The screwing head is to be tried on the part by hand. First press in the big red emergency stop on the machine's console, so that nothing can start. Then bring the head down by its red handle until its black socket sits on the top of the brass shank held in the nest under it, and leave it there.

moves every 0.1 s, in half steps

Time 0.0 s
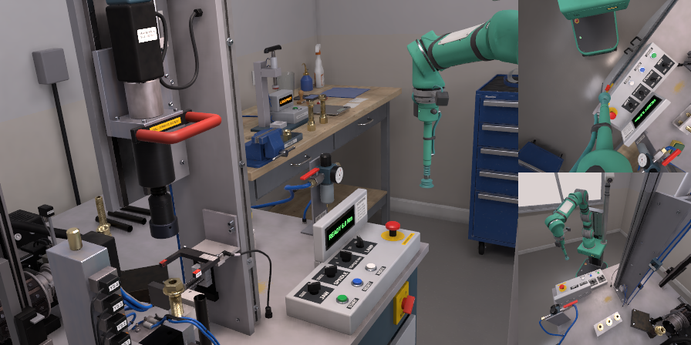C520 R590622553500600500402500482040e613532461

R500498500
R496500511
R493502529
R487508550
R481514568
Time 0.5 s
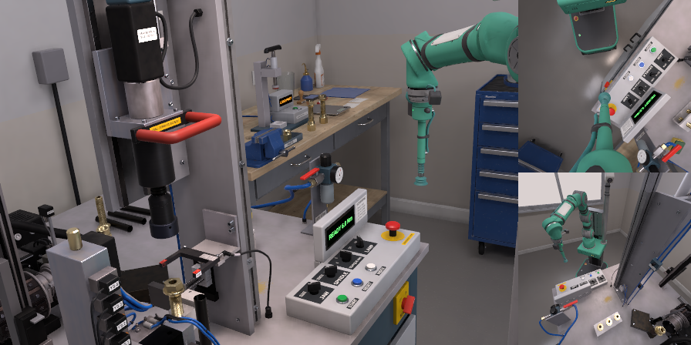C520 R588623561500600499402500482040e611533467

R477520582
R475526589
R475534589
R475544586
R479550575
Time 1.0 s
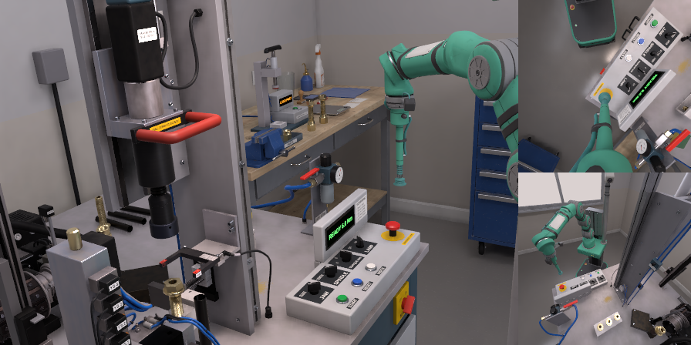C520 R581633585500600498402500482040e605544491

R485552560
R490546542
R493538526
R497524513
R500510503
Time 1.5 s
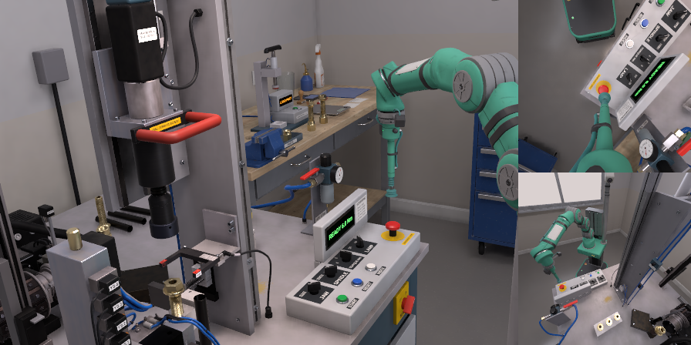C520 R578643594500600499402500482040e602551502

hold
R502496499
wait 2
R502496499
R503494497
hold
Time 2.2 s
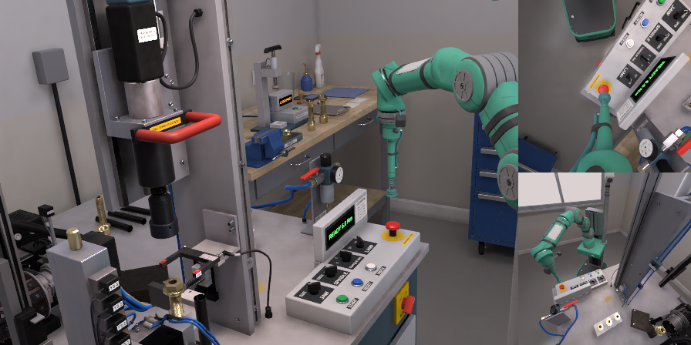C520 R579643594500600500402500482040e602551501

hold
hold
R502518499
R504540499
R508556501
R508558501
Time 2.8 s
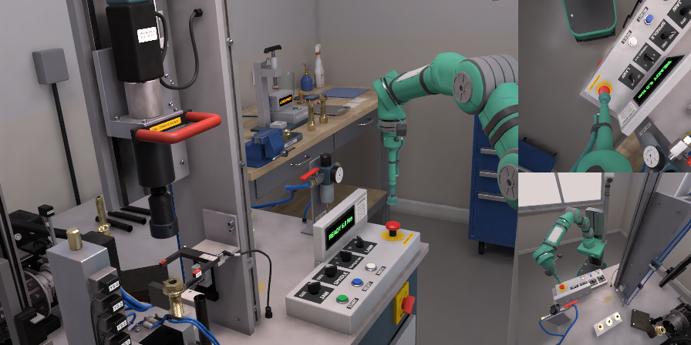C520 R579651594500600499402500482040e602553503

R506556501
R504550499
R503540497
R502530499
R502524499
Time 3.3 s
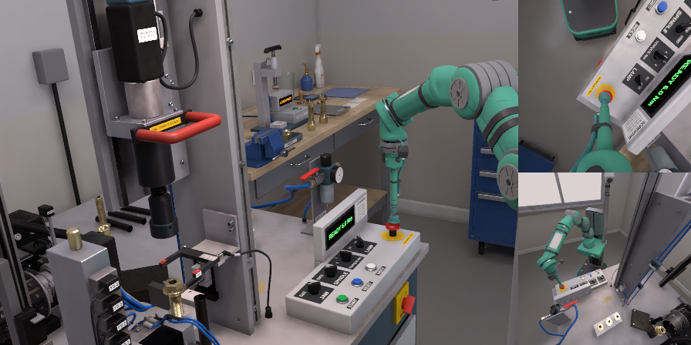C520 R580664594500600500402500482040e602556506

R502522499
R502522499
R502524499
R502524499
R502522499
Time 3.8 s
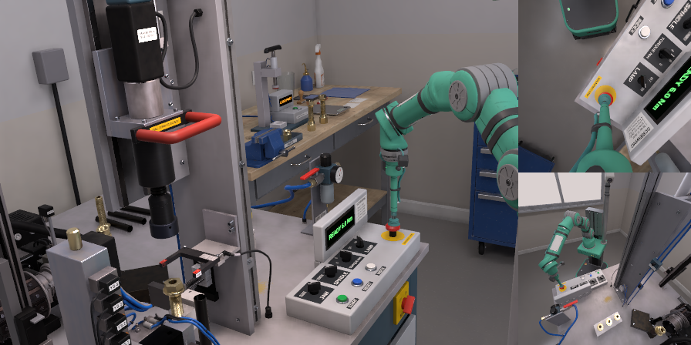C520 R580669594500600500402500482040e601557507

R502516499
hold
hold
R502488499
R502464499
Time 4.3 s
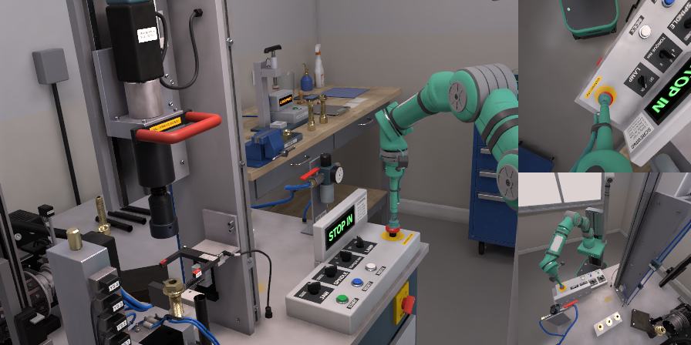C520 R580669594500600500402500482040e601557507

R502436499
R500414497
R498396491501498502500
R494392484503496500500
R488392476504494502500
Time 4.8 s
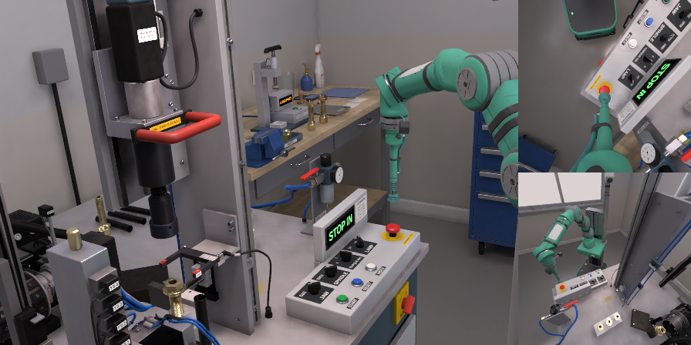C520 R579643592499600502402500480040e603550500

R483396467503492503500
R477402457504490505500
R472410448505490503500
R466416437505490503500
R462422433505490503500
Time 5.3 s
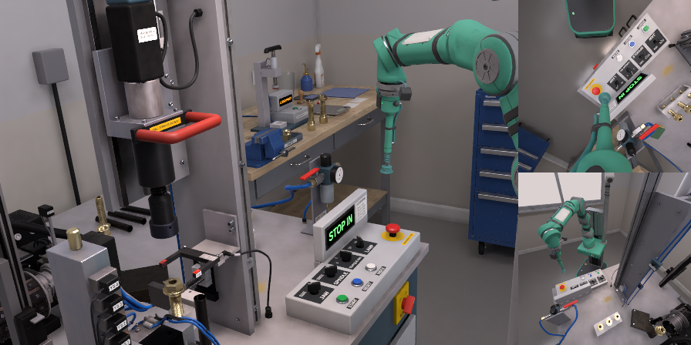C520 R571619578495600508404498471040e604540483

R460428427504488505500
R459432425505488506500
R457434424505486506500
R459434422507486505500
R459434425507486505500
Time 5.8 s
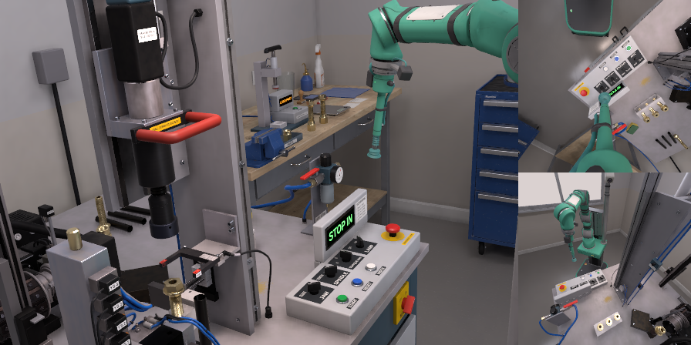C520 R559601558490598514409496459040e608532462

R459434425505486506500
R459436425505486506500
R457434424508486506500
R457434424508486506500
R459434425506484508500
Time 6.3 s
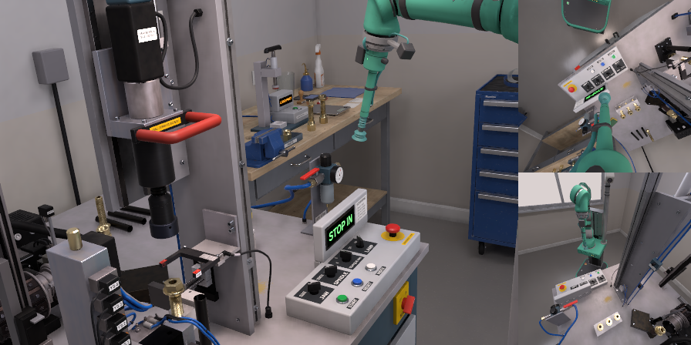C520 R547583537482596520415496447040e615530446

R459434425505484506500
R459434425505486506500
R456434425508486506500
R456436425508484506500
R453438425506484508500
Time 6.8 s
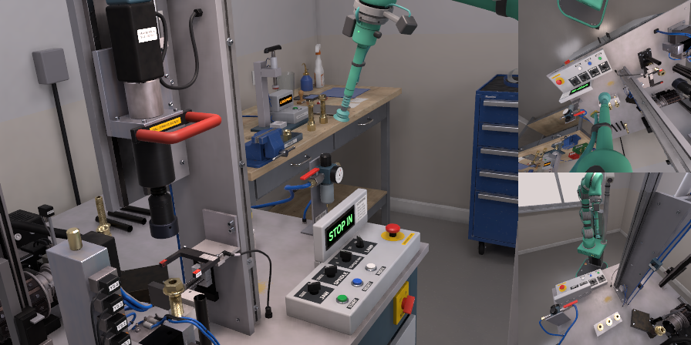C520 R535565516474593525424497435040e621529438

R450440427505486506500
R447444427505486506500
R443446428505486506500
R438448429505486506500
R432454431505488506500
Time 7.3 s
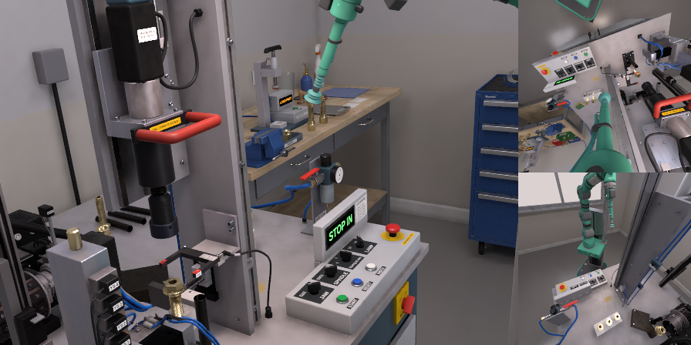C520 R519551496467590528433498426040e621529440

R431456433505488506500
R427460434505488506500
R422464435505488506500
R419468437505490506500
R419472440504492505500
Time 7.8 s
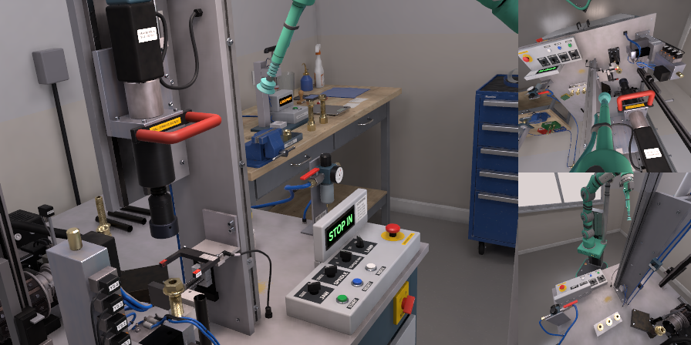C520 R498541478461587530440500420040e608529444

R416476443503492503500
R421482449501494504500
R431486458
R448490468500498503500
R461494478
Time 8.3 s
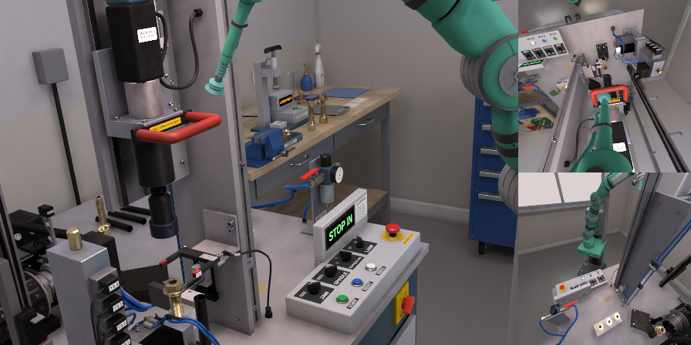C520 R479538466459586529442500418040e585534443

R481494490
hold
hold
hold
hold
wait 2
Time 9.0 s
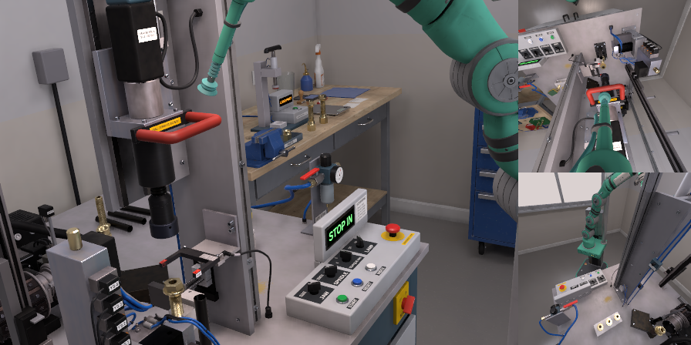C520 R477537465458586529443500418040e581535443

R504496505
hold
hold
hold
R497516505
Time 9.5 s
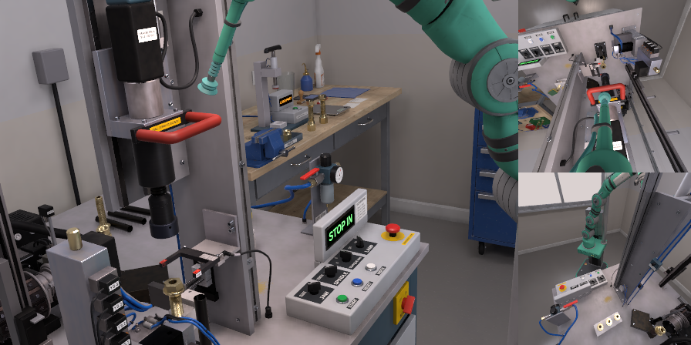C520 R477538466458586529443500418040e581535443

R489536509
R488544510
R486540512
R488536510
R491530510
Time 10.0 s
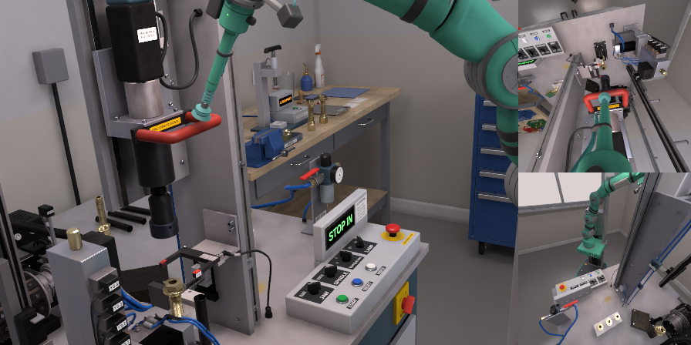C520 R473549468459586529443500418040e586534443

R491526510
R491522510
R491526508
R491526508
R492532506
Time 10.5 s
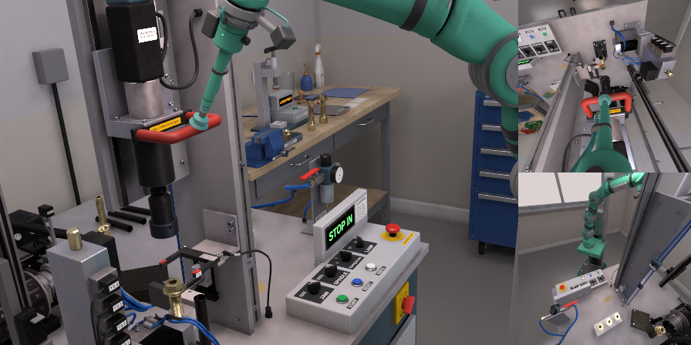C520 R470555470458586529443500418040e587533444

R495538507
R495558507
R491572508
R491584508
R491590508
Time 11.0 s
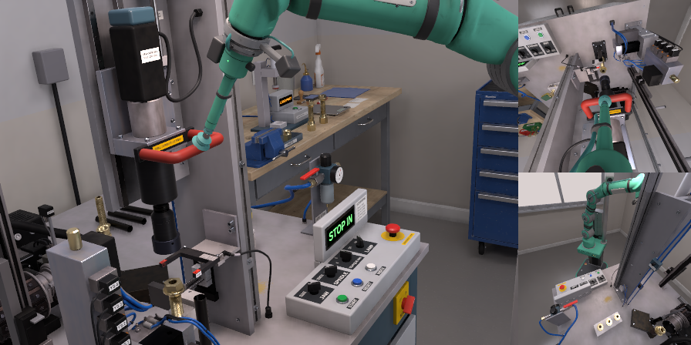C520 R470566470457585529443499418040e593532444

R492594509
R492594509
R492584509
R492572509
R492560509
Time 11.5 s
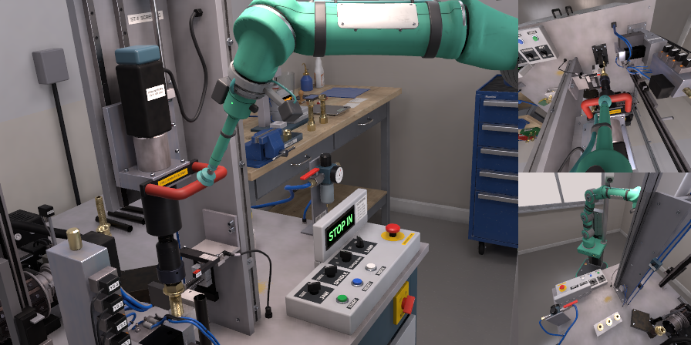C520 R470581470457585529442499418040e597532443

R492552509
R491546508
R491542508
R492542509
R494540508
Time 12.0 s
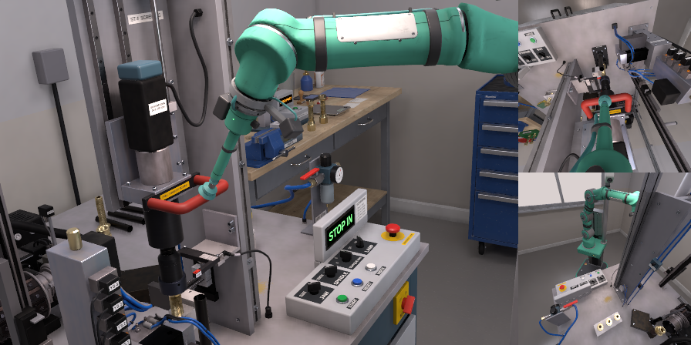C520 R470587470457585529442499418040e598532443

R492532509
hold
hold
R497512505
R504494502
R517466496
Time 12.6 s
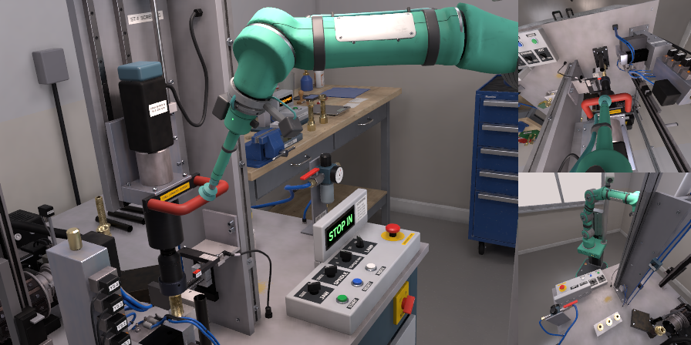C520 R471586470458586529442500418040e598532443

R534440490
R552434488
R568436488
R578444490
R580450493
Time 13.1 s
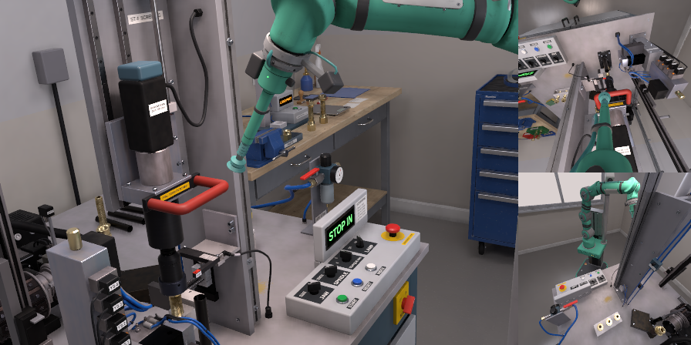C520 R487569466458586529443500418040e610530443

R575458493
R565464493
R549472496
R536480496
R520490499
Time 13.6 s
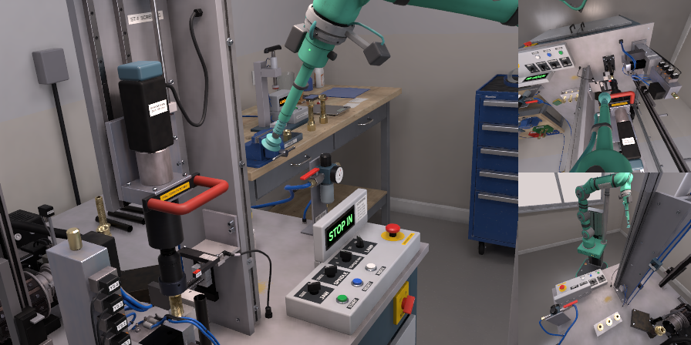C520 R501562465458586529443500418040e623530442

hold
hold
hold
hold
hold
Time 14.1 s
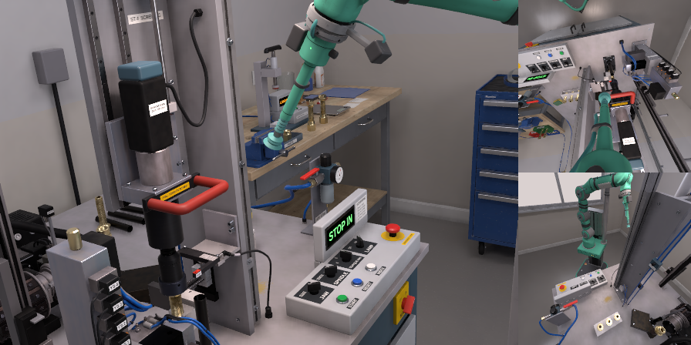C520 R501562465458586529443500418040e623530442

hold
hold
hold
hold
hold
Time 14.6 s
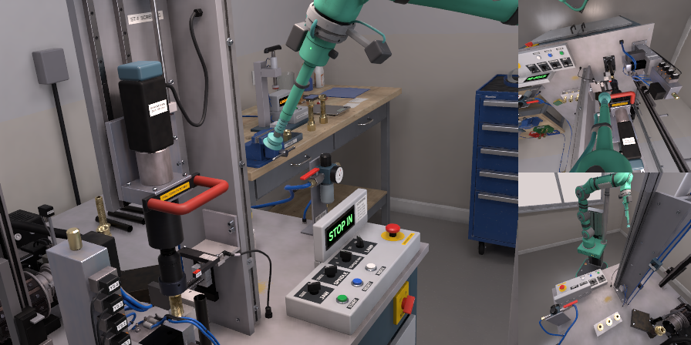C520 R501562465458586529443500418040e623530442

done
